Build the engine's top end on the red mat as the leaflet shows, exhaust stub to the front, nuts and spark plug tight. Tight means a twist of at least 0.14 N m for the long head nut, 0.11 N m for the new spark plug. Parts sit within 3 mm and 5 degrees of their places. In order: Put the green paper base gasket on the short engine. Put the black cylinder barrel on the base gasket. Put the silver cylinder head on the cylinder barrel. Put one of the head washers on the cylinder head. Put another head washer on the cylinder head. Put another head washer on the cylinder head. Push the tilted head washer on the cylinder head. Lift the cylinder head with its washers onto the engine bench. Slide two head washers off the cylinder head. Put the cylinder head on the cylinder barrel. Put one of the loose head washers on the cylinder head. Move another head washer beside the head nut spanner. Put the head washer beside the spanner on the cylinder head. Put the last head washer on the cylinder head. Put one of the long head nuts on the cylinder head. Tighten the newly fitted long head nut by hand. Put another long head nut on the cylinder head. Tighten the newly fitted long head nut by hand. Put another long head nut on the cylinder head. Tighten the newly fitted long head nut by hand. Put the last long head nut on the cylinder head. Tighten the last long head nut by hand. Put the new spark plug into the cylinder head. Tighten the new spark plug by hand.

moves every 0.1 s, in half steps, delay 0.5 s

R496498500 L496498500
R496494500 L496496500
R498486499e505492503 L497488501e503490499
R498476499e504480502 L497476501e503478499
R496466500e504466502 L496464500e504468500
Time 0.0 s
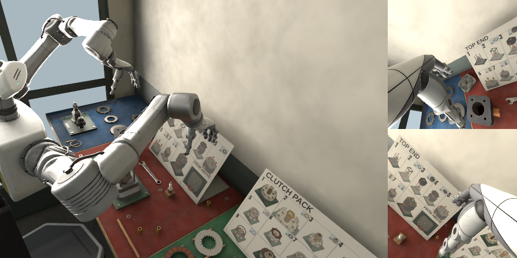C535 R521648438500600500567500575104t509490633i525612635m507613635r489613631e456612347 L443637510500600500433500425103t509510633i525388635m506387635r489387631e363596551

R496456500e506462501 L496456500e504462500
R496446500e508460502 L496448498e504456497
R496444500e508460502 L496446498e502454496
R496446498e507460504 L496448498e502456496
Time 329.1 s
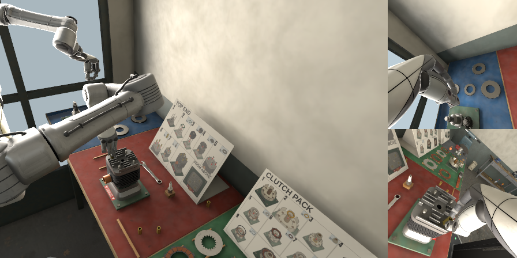C535 R440677451500600500551499414000t517539634i517563635m507547579r489543570e475592418 L397646542500600500460500408000t519455622i520442623m507453574r489455565e301578520

R499498497502544501500t504537480m500500497r500501497
R499498497500546500500t504537480m500500497r500501497
R499498497500546500500t504538479m500500497r500501497e511514492
R499498497500546500500t504538479m500500497r500501498
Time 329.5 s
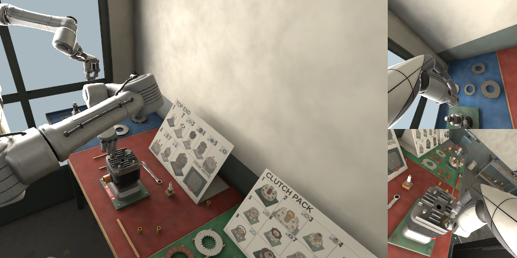C535 R440677451500600499547499411000t517540633i517562635m507547574r489543566e476593417 L397646542500600500460500408000t519455622i520442623m507453574r489455565e301578520

R499498497502546501500t504538479m500501497
R500498496502544501500t504538480r500502499
R500498496500528500500t505538479
R499498497500512500500t505538479
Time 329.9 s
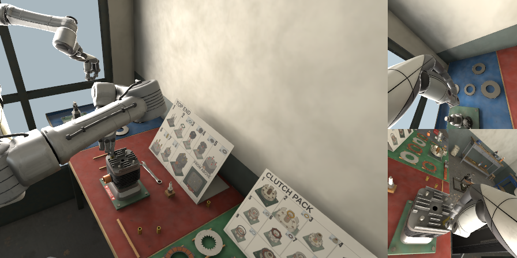C535 R440677451500600499520499402000t517539633i517562635m507547571r489544563e478596416 L398646542500600500460500408000t519455622i520442623m507453574r489455565e301578520

Rt505539479
Rt505538479
R500498496502506501500t505538479
R500498496502532501500t505538479
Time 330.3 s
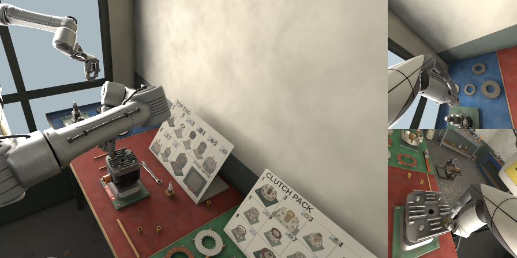C535 R440677452500600499488499401000t517539634i518562635m507548568r489546561e482598412 L398646542500600500460500408000t519455622i520442623m507453574r489455565e301578520

R499498497500554500500t505539479
R502498496500542500500t505539479
R507498495501518498500t505538480i508464479
Rt505537480
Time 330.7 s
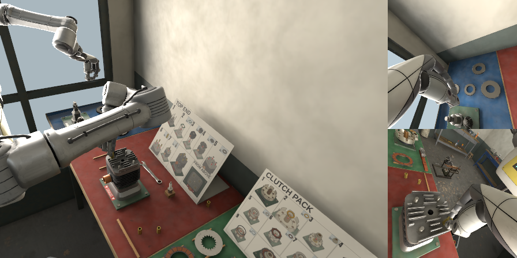C535 R440677452500600500486500401000t517539633i518562635m507548568r489547560e482598412 L397646542500600500460500408000t519455622i520442623m507453574r489455565e301578520

R508498493500502500500t505537480
Rt505537480
R502498496500500500500t505537480
Rt505537480
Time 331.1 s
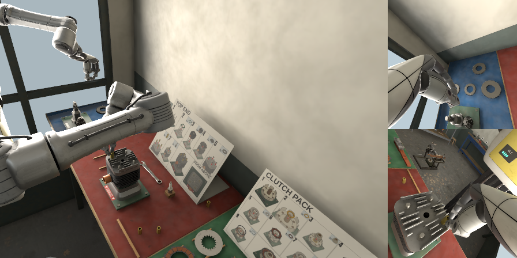C535 R439677452500600500462500408000t517540633i518560634m507548568r489547560e485601409 L397646542501600500460500408000t519455622i520442623m507453574r489455565e301578520

Rt505536480
Rt504536480
Rt503531484i506470483
Rt501514495i502487495
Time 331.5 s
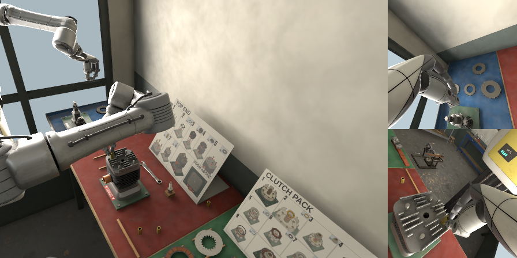C535 R439677452500600500461499408000t517540633i518559634m507548568r489547560e486601408 L397646542500600500460500408000t519455622i520442623m507453574r489455565e301578520

Rt500499500i500499500
Ri500501500
hold
R503500495t500501499i500500499
Rt500500499i500500499
Rt499496500i499504500m500500502r500499502
Rt499495500i499506500m500497504r500498505
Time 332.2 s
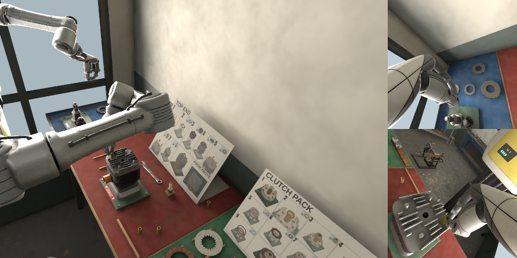C535 R439677452499600500461499408000t517539633i517560635m507548568r489547560e485601409 L397646542500600500460500408000t519455622i520442623m507453574r489455565e301578520

Rt499495501i499507500m500499508r500499506
Ri499503501m500500504r500499506
Rt500499501i500501501m500500503r500499505
Rm500500502r500499504
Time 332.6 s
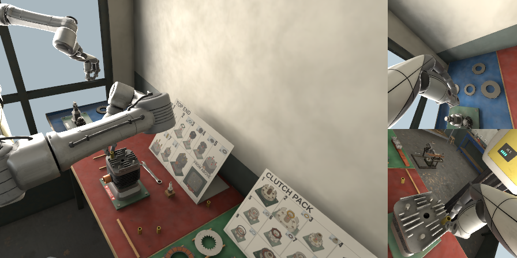C535 R439677452500600500461500408003t516537633i517563634m507548568r489546561e486601409 L398646542500600500460500408000t519455622i520442623m507453574r489455565e301578520

Rr500499503
Rm500500502
Rm500500502
Rm500500502
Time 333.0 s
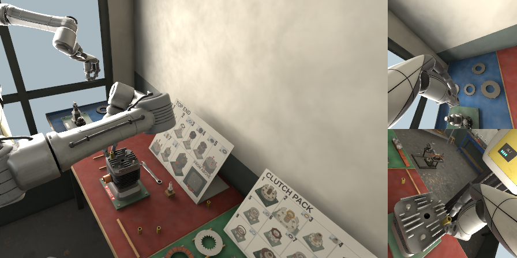C535 R439677452500600500461500408010t515532634i516570635m507547574r489545568e486601409 L398646542500600500460500408000t519455622i520442623m507453574r489455565e301578520

Rm500500502
R505498496m499500502
R513498493500502500500m499501502
R513498493501514498500
R505498494501528498500
R502498496500536500500
R499498497500538500500
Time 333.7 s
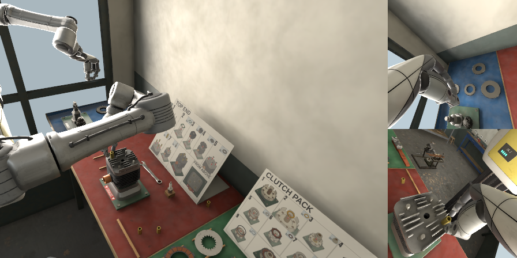C535 R439677452500600500461500408009t516532634i517569636m507546578r489543571e486601409 L398646542500600500460500408000t519455622i520442623m507453574r489455565e301578520

R499498497500538500500
R499498497500538500500
R500498496502526501500
R500498496502512501500
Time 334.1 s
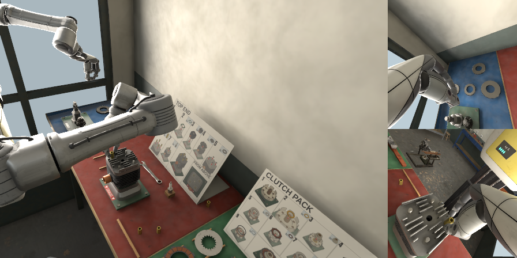C535 R441677451501600500449500414010t516532634i517569636m506547580r489543571e489601405 L398646542500600500460500408000t519455622i520442623m507453574r489455565e301578520

hold
hold
hold
hold
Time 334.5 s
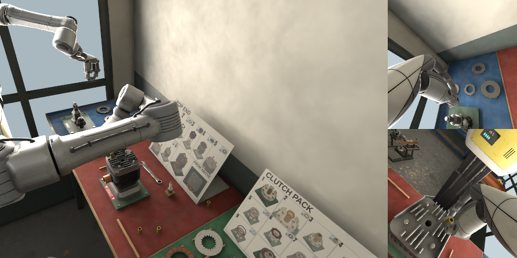C535 R441677451501600499428500430010t516532634i517569636m506547580r489543571e492602400 L398646542500600500460500408000t519455622i520442623m507453574r489455565e301578520

R499500497
hold
hold
hold
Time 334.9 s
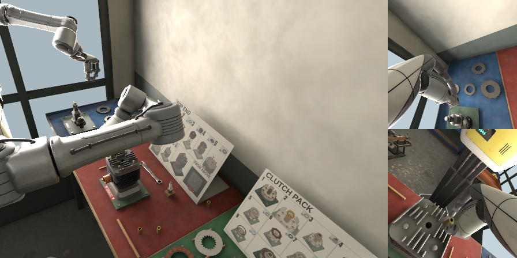C535 R441677451500600500427500432010t516532634i517569636m506547580r489543571e493602400 L397646542500600500460500408000t519455622i520442623m507453574r489455565e301578520

R496498500t500503500i500497500
R493498501t501505500i500495500
Ri500494500
Rt501504500i501494500
Rt501504500
Rt500501500i500497499
Rt502516494i503482493m500500498r500500498
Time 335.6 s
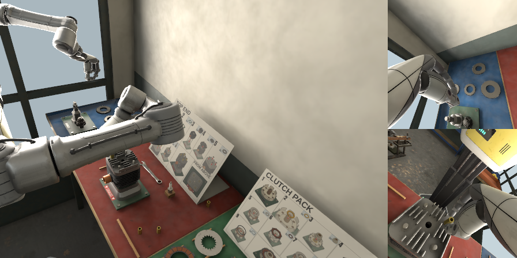C535 R441677452500600500427500432008t516533634i517567636m506547580r489543571e492603400 L398646542500600500460500408000t519455622i520442623m507453574r489455565e301578520

Rt504531486i506468484m500500496r500500497
Rt505540478i508460475r500500497
R500498496500504500500t505539479i508460476m500500497r500500497
R500498496500520500500t505539479m500500497r500500497
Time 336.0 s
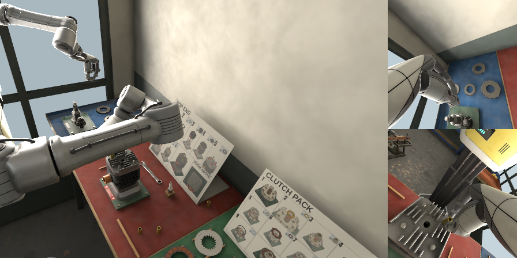C535 R440677452500600500427500432002t516537635i517563636m506547580r489543571e492603400 L397646542500600500460500408000t519455622i520442623m507453574r489455565e301578520

R500496496500536500500t505539479i508460476m500500497r500500497
R500496496500530500500t505539479m500500497r500500497
Rt505539479m500500497r500501497
Rt505539479m500500497r500501497
Rt505539479m500500497r500501497
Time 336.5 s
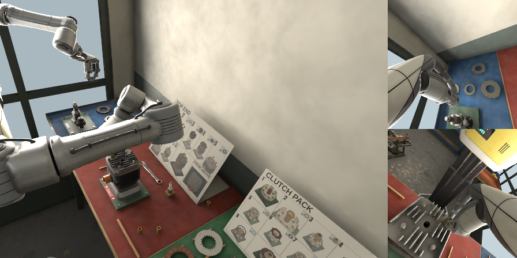C535 R440678452500600499426500433000t517539634i518562635m506548576r489543568e492603400 L397646542500600500460500408000t519455622i520442623m507453574r489455565e301578520

R500498496502506501500t505539479m501500497r500501498
R500498496502532501500t505539479m500501497
R500498496501554498500t505539479m500501498r499502499
R500498496500542500500t506539479
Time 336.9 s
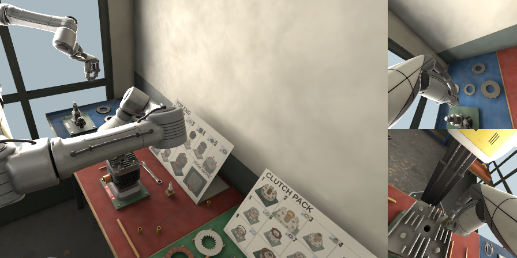C535 R440677452500600499415500447000t517539634i518561635m506548572r489544563e495603397 L398646542500600500460500408000t519455622i520442623m507453574r489455565e301578520

R500498496500518500500t506539479
Rt506540479
Rt506540479
R500498496502504501500t506540479
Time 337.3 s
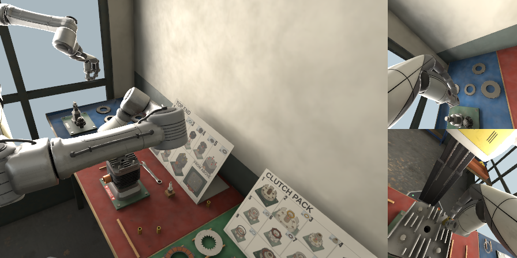C535 R440677452500600499409500459000t517539634i518561635m507549568r489545561e497603392 L397646542500600500460500408000t519455622i520442623m507453574r489455565e301578520

R500498496502514501500t506540478
R497498496500522500500t506540478
R497498496500518500500t506540478 Lt500499499
Rt506540478
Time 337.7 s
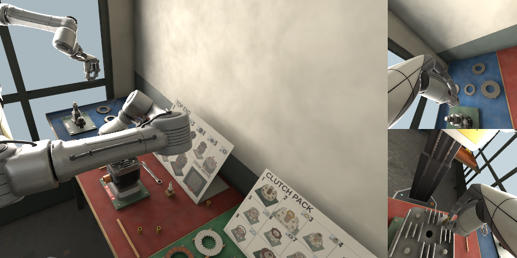C535 R440677452500600499404500471000t517539634i518561635m507549568r488547560e498603390 L398646542500600500460500408000t519455622i520442623m507453574r489455565e301578520

Rt506540478
Rt506540478
R500498496500504500500t506540478 Lt500498500
R500498496500514500500t506540478
